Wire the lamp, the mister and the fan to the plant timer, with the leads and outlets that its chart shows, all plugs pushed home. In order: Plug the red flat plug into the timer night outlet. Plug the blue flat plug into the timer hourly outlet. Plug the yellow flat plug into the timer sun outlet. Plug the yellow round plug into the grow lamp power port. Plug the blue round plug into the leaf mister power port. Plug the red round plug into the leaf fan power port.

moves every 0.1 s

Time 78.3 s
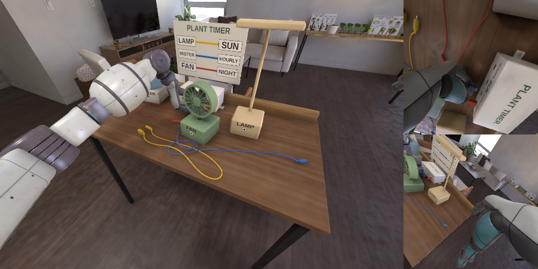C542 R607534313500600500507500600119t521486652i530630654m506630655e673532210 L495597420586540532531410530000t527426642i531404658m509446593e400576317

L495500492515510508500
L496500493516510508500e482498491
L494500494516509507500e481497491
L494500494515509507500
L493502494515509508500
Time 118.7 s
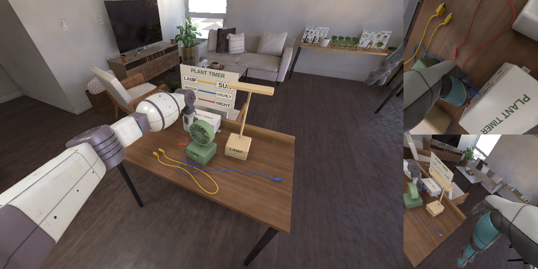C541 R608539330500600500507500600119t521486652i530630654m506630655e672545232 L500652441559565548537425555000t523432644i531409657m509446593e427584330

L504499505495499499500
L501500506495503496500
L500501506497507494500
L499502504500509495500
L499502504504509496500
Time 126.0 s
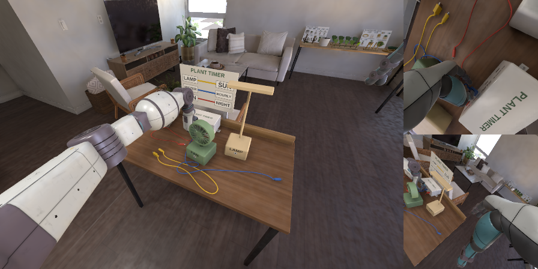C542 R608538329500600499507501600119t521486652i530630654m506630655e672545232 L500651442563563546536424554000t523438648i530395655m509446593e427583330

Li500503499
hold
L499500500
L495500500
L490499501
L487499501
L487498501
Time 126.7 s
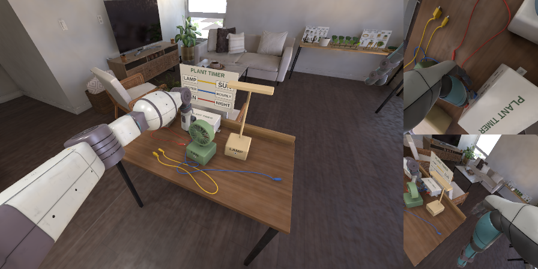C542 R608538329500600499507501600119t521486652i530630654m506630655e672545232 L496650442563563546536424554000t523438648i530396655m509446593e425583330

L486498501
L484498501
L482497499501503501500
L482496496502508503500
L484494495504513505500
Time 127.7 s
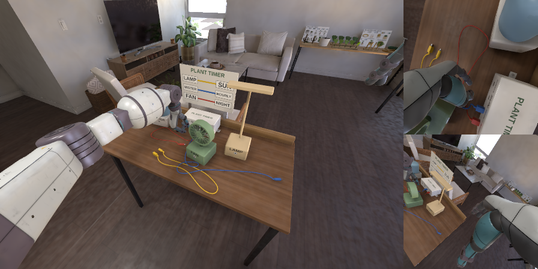C542 R608538329500600499507501600119t521486652i530630654m506630655e671545232 L481646437567568529562427528000t523438648i530396655m509446593e411579327

L488493493506519506500
L488494492506518506500
L489492492507518506500
L489493492507518506500
L489493492506518506500
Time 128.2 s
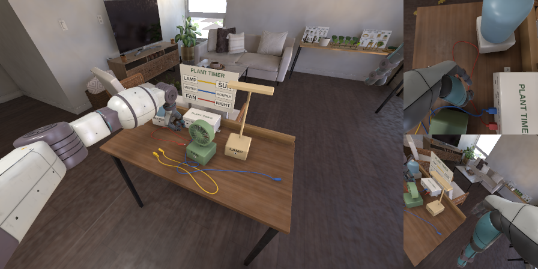C542 R608539330500600499507501600119t521486652i530630654m506630655e672545232 L475643433567573515574433496000t523438648i530396655m509446593e401577324

L489493492506518506500e481491494
L489493491507518506500
L488493491507518506500
L488492491507517506500
L489491491508517506500
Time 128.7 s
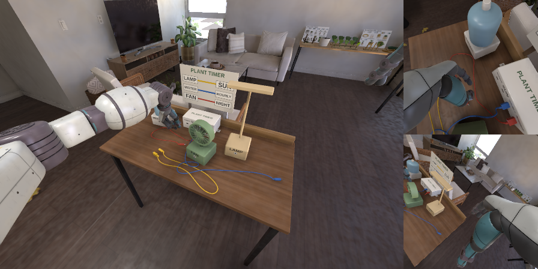C542 R608538330500600499507501600119t521486652i530630654m506630655e672545232 L469639428561580503575444464000t523438648i530396655m509446593e391574321

L489492490508518506500
L489492490508518506500
L489492490507517506500e479491489
L488491490508517506500e479490489
L489491490508517506500e479492487
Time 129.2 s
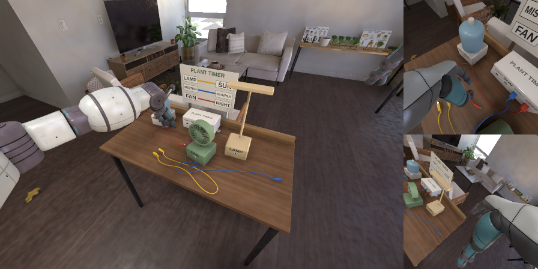C542 R608538329500600499507501600119t521486652i530630654m506630655e672545232 L463635422551586498565460435000t523438648i530396655m509446593e380570315

L488491489508517506500e479493486
L488491489508517506500
L488490489509517506500
L489490488509517506500
L488490488509517506500
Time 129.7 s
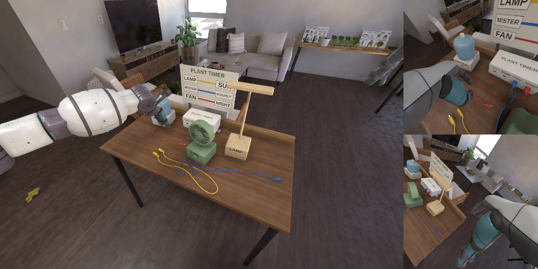C542 R608539330500600499507501600119t521486652i530630654m506630655e672545232 L456631417539592498544479413000t523438648i530396655m509446593e369567307

L488490488509517506500
L488490487509516506500
L488490487509516507500e480490482
L488490487509516507500
L488489486509516507500
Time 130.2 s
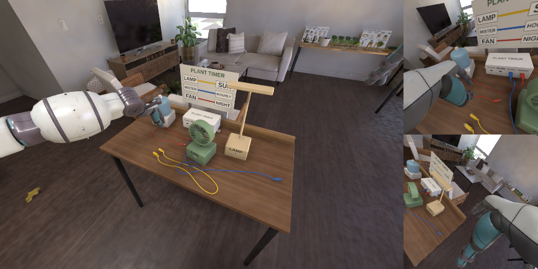C542 R608539330500600499507501600119t521486652i530630654m506630655e672545232 L450625410527596504518499402000t523438648i530396655m509446593e359562298

L487489485509515508500
L487488485510515508500
L488488486510515508500
L488489485509515509500
L488488485509515509500
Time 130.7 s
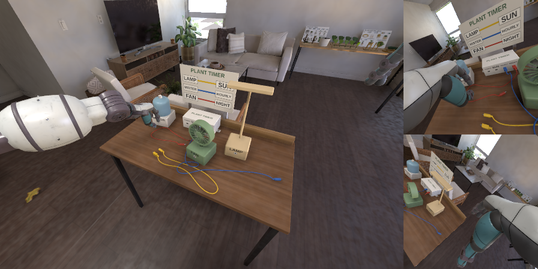C542 R608539330500600499507501600119t521486652i530630654m506630655e672545232 L443619403514598516489517402000t523438648i530396655m509446593e350559287

L488487484509515509500
L488486484510515510500
L489486484509514510500e486487479
L489486483509514510500
L489485482507512509500
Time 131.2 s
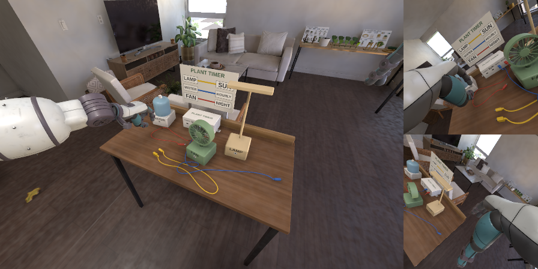C542 R608539330500600499507501600119t521486652i530630654m506630655e672545232 L436612395502595531460529413000t523438648i530396655m509446593e342553276

L489486482505509507500
L493490489503505504500
hold
hold
hold
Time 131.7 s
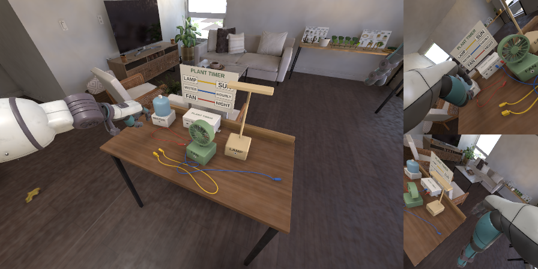C542 R608539330500600499507501600119t521486652i530630654m506630655e672545232 L433608391498593536451531419000t523438648i530396655m509446593e339551270

hold
hold
R500502500e500505502 L500503499
R500508501e500512505 L500509499499501500500e500514500
R500516502499500500500e500521508 L500518500e499528500
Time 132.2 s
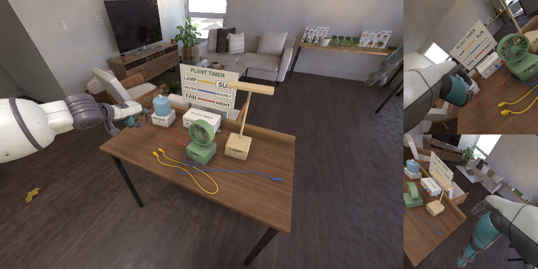C541 R608539329500600499507501600119t521486652i530630654m506630655e671546232 L433609390499594535450530418000t523438648i530396655m509446593e339552269

R500521502e500527509 L499523501499500500500e499536499
R500525502e500529507 L500526500e499539499
R500527500e501527502 L500526500e500539499
R500525499e501526503 L500525499e500536500
R500522499e501525504 L500521500e499533500
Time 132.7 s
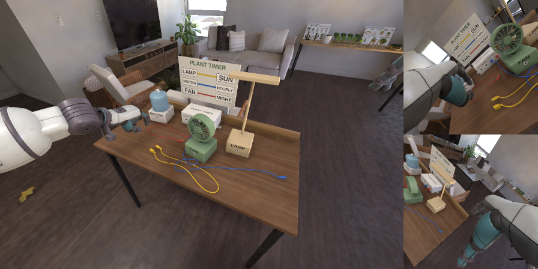C542 R608539324500600499507501600119t521486652i530630654m506630655e671547228 L432610384499594534450529418000t523438648i530396655m509446593e338559263

R500521500e500526505 L500520500e500531500
R500522500e500524503 L501521500e500530500
R500519500e500522503 L501519501e500527500
R500518499e500520503 L500518500e500525500
R500517499e500520503 L500517500e500524500
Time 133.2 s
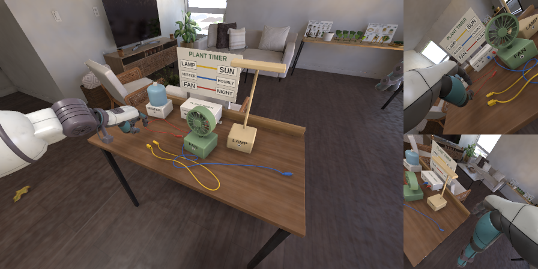C542 R607538320500600499507501600119t521486652i530630654m506630655e671547226 L432608380499594534451529418000t523438648i530396655m509446593e338562259

R501517500e500519502 L500517500e500524500
R501516500e500518502 L500516501e500523500
R500518500e501518500 L500517500e500524500
R500520500e501519500 L500520500e500527500
R500521500e501522501 L500521500e501530500
